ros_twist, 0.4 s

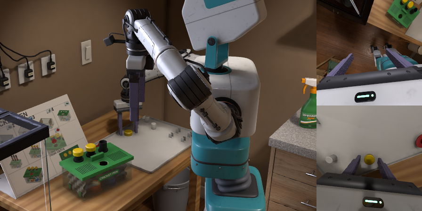R 448 -564 20, 0 0 -100, 89 46 0, 67. L 300 220 500, 0 0 -100, 0 -100 0, 128. Base. Camera 135 1491 1063, 8 -91 -40, -100 -9 2

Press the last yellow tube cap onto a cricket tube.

right_twist: {linear: {x: 0.000, y: 0.000, z: 0.000}, angular: {x: 0.00, y: 0.00, z: 0.02}}
right_gripper: {position: 0.030}
left_twist: {linear: {x: 0.000, y: 0.000, z: 0.000}, angular: {x: 0.00, y: 0.00, z: 0.00}}
left_gripper: {position: 0.128}
cmd_vel: {linear: {x: 0.000, y: 0.000}, angular: {z: 0.000}}
